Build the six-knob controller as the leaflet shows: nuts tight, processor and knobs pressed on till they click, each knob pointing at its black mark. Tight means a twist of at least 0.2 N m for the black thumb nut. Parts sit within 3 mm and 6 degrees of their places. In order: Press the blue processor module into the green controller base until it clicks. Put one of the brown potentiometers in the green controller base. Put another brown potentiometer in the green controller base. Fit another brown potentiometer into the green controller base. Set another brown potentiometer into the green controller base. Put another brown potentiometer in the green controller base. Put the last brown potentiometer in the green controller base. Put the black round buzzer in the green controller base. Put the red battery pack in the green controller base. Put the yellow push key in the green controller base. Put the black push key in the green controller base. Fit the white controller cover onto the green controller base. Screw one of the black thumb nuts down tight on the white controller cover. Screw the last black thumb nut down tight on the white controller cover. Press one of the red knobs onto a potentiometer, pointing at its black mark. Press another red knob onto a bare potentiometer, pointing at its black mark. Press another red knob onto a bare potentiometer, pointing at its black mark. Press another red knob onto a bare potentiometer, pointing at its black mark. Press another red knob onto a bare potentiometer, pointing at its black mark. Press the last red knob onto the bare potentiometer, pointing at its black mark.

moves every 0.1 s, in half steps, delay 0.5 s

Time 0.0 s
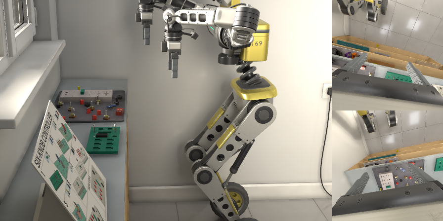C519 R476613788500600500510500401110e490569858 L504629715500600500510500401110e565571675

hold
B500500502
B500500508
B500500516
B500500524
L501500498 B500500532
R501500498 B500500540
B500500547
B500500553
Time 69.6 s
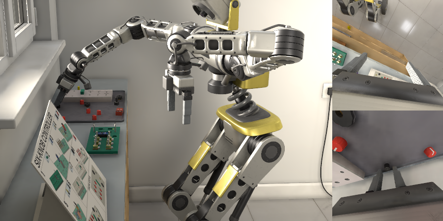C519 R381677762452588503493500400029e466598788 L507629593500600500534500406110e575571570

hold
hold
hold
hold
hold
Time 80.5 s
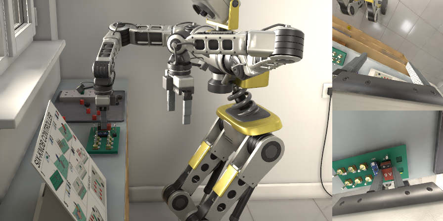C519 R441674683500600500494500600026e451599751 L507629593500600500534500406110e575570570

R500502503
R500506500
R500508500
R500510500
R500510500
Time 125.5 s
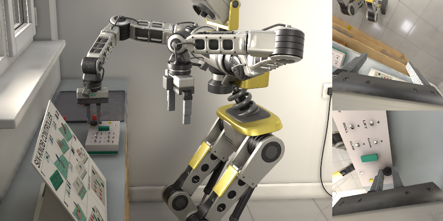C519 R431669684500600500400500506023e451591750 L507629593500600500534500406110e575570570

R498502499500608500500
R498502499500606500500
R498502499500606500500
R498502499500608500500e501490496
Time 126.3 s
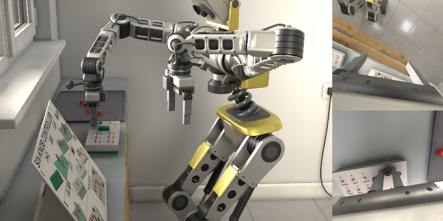C519 R431669684500600501509499600023e451589748 L507629593500600500534500406110e575570570

R500502500499600502500
R500502500499564502500
R500502500500524500500
hold
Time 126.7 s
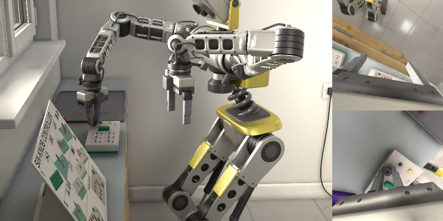C519 R431669684500600501578499563023e451587747 L507629593500600500534500406110e575570570

hold
R499502502500500500510
hold
hold
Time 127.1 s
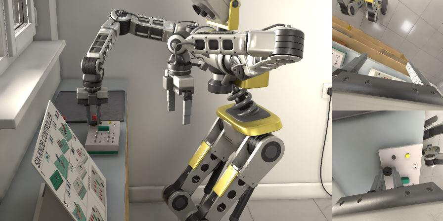C519 R431669684500600500600500510023e452585746 L507629593500600500534500406110e575570570

hold
R501498498500472500500
R501500498500428500500
R500500500500396500500
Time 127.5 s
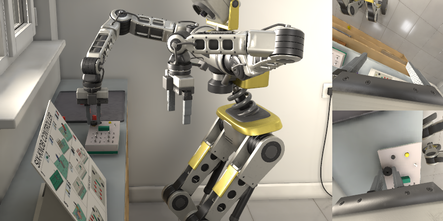C519 R431669684500600500600500509033e452585746 L507629593500600500534500406110e575570570

R499500502500386500500
R500500500500384500500
R500500500500384500500e499508504
R500500500500384500500
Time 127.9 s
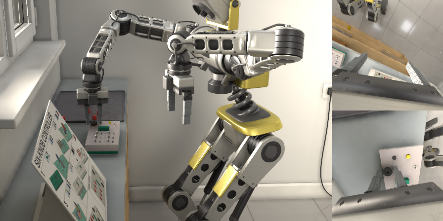C519 R431669684500600500594500533033e452586747 L507629593500600500534500406110e575570570

R500500500500386500500
R500500500500386500500
R500500500500384500500e500502503
R500502500500384500500
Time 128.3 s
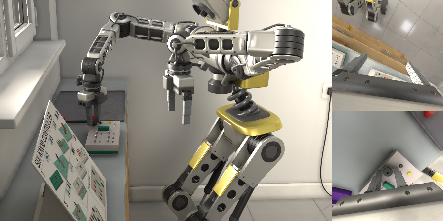C519 R431669684500600500536500593033e451588748 L507629593500600500534500406110e575570570

R498500499500384500500
R500500500500384500500
R500500500500384500500
R500500500500384500500e500502503
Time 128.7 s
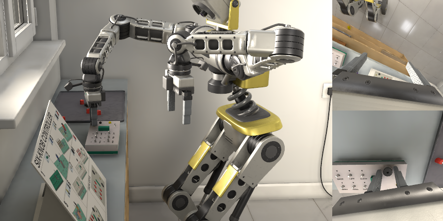C519 R431669684500600500453500588033e451590749 L507629593500600500534500406110e575570570

R500500500500386500500
R500500500500386500500
R500500500500384500500
R500500500500384500500
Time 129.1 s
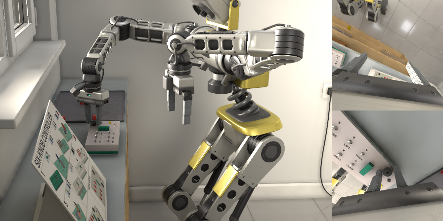C519 R431669684500600500402500521033e451592749 L507629593500600500534500406110e575570570

R500500500500384500500e500502503
R500500500500384500500
R500500500500386500500
R500500500500386500500
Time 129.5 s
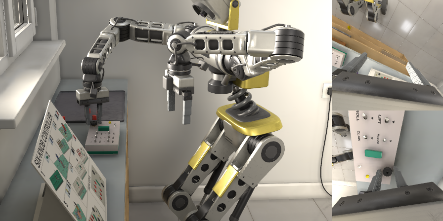C519 R431669684500600500420500440033e451593750 L507629593500600500534500406110e575570570

R500500500500384500500e500500500
R500500500500384500500
R500500500500384500500
R500502500500410500500
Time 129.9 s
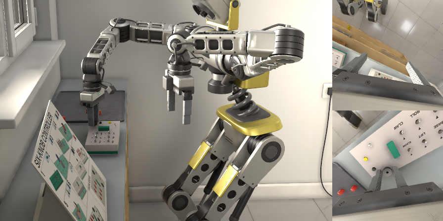C519 R431669684500600500493500400033e451594750 L507629593500600500534500406110e575570570

R500500500502456501500
R500500500502488501467
R500500500500500500500
hold
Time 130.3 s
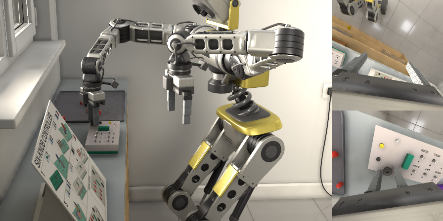C519 R431669684500600500572499430033e451595751 L507629593500600500534500406110e575570570

hold
hold
hold
R500500500500544500500
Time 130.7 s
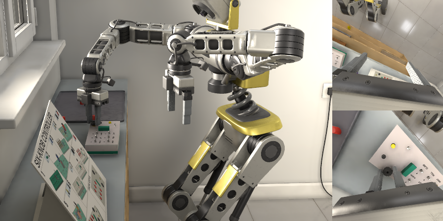C519 R431669684500600500584500446024e451595751 L507629593500600500534500406110e575570570

R500500500500588500500
R500500500500606500500e499492494
R500500500500608500500
R500500500500606500500
R500500500500606500500
R500500500500608500500
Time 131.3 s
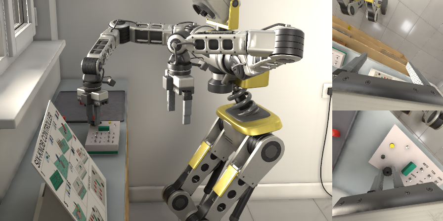C519 R431669684500600500570500428024e451595751 L507629593500600500534500406110e575570570

R500500500500608500500e502492501
R500500500500606500500
R500500500500606500500
R500500500500608500500
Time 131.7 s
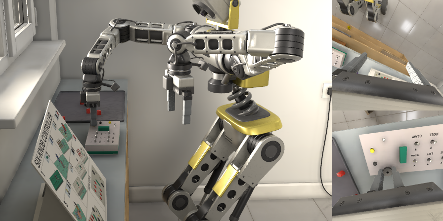C519 R431669684500600500498500400024e451594750 L507629593500600500534500406110e575570570

R498500499500608500500e501488498
R498500499500606500500
R498500499500606500500
R498500499500608500500
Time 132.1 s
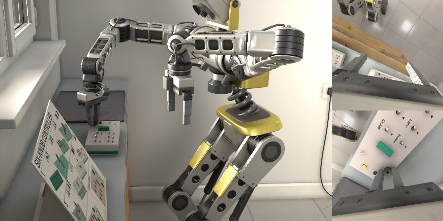C519 R431669684500600500427500432024e451593750 L507629593500600500534500406110e575570570

R498500499500608500500
R498500499500608500500
R498500499500606500500e501490496
R498500499500606500500
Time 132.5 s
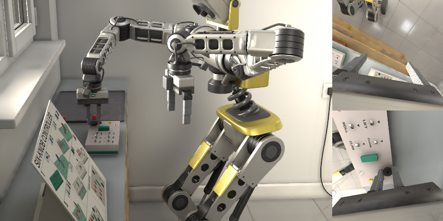C519 R431669684500600500400500505024e451592749 L507629593500600500534500406110e575570570

R498500499500608500500
R498500499500608500500
R498500499500606500500
R498500499500606500500e501490496
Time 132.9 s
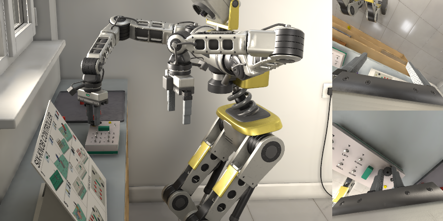C519 R431669684500600500435500576024e451591749 L507629593500600500534500406110e575570570

R498500499500608500500
R498500499500608500500
R498500499500606500500
R498500499500606500500
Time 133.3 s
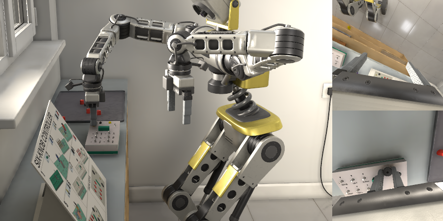C519 R431669684501600500508500600024e451589748 L507629593500600500534500406110e575570570

R498500499500600500500e502484491
R500500500500564500500
hold
hold
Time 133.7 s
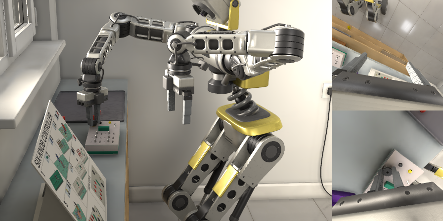C519 R431669684500600500577500563024e451587748 L507629593500600500534500406110e575570570

hold
R498500499500500500510
R500500500500500500509
hold
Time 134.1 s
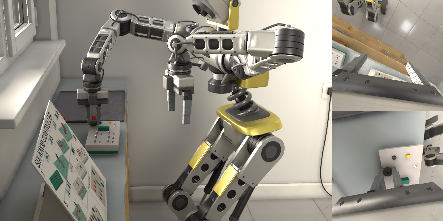C519 R431669684500600499599500511024e452585747 L507629593500600500534500406110e575570570

hold
R500500500500474500500
R500500500502428501500
R500502500502396501500
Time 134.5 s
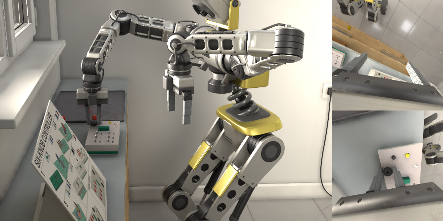C519 R431669684500600499599500511034e452585747 L507629593500600500534500406110e575570570

R500502500500386500500
R499500502500386500500
R497500500500386500500
R500500500500384500500
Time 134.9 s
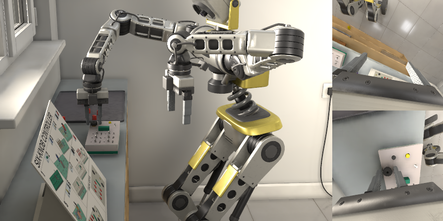C519 R431669684500600500597500525033e452586747 L507629593500600500534500406110e575570570

R500500500500384500500e500504503
R500500500500386500500
R500500500499386502500
R500500500499384502500
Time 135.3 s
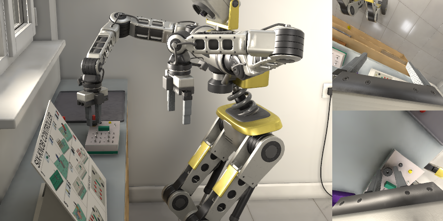C519 R431669684500600500546500589033e451589748 L507629593500600500534500406110e575570570

R501500498500384500500
R500500500500384500500e500500500
R500500500500386500500
R500500500500386500500
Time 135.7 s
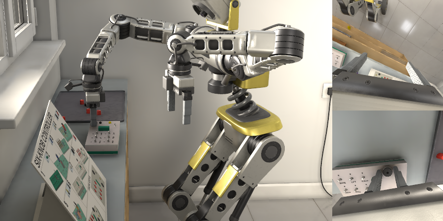C519 R431669684500600500463500593033e451591749 L507629593500600500534500406110e575570570

R500502500500384500500
R500500500500384500500
R500500500500384500500
R500500500500386500500
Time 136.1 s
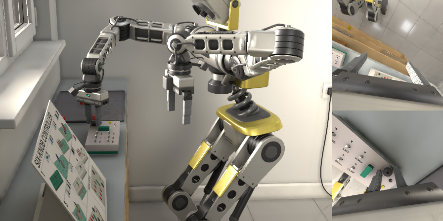C519 R431669684500600500405500532033e451591749 L507629593500600500534500406110e575570570

R500500500500386500500e500500500
R500500500500384500500
R500500500500384500500
R500500500500386500500
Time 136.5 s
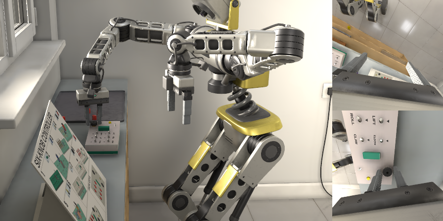C519 R431670684500600500414500449033e451594750 L507629593500600500534500406110e575570570

R500500500500386500500
R500500500500384500500e500500500
R500500500500384500500
R500500500500410500500
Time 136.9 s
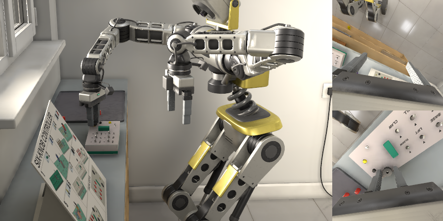C519 R431669684500600500483500401033e451594750 L507629593500600500534500406110e575570570

R500500500500456500500
R500500500500488500468
hold
hold
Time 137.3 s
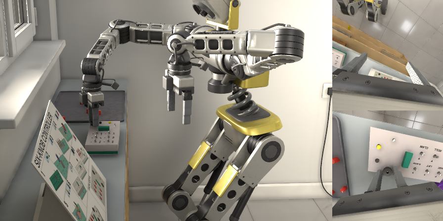C519 R431670684500600500564500423033e451595750 L507629593500600500534500406110e575570570

hold
hold
hold
R500500500500546500500
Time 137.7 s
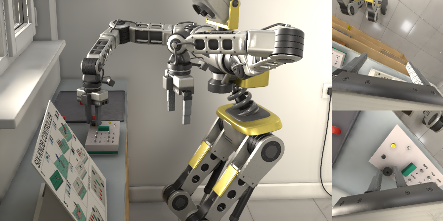C519 R431669684500600500584500446024e451596750 L507629593500600500534500406110e575570570

R500500500500590500500
R500500500500606500500e499494494
R500500500500606500500
R500500500500606500500
R500500500500608500500
R500500500500608500500e499494494
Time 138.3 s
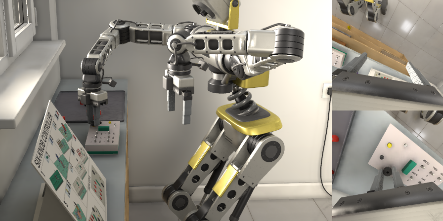C519 R431669684500600500562500421024e451596751 L507629593500600500534500406110e575570570

R500500500498606499500
R500500500498606499500
R500500500500608500500
R501500498500608500500e499494494
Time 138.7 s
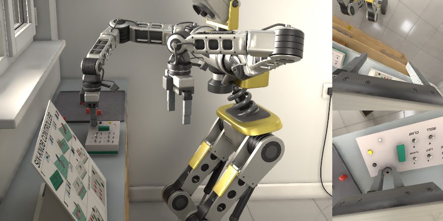C519 R431670684500600500487500401024e451595750 L507629593500600500534500406110e575570570

R500500497500608500500
R498500499500606500500
R498502499500606500500e501490496
R498502499500608500500
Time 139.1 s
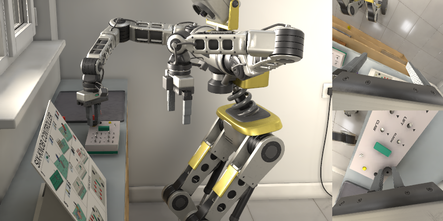C519 R431670684500600500420500440024e451594750 L507629593500600500534500406110e575570570

R498502499500608500500
R498502499500606500500
R498502499500606500500
R498502499500608500500
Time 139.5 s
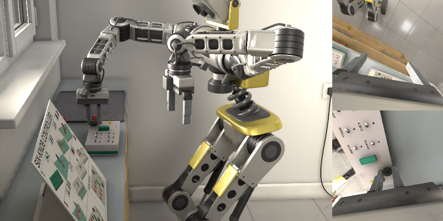C519 R431670684500600500401500515024e451592750 L507629594500600500534500406110e575570570

R498502499500608500500e501490496
R498502499500608500500
R498502499500608500500
R498502499500608500500
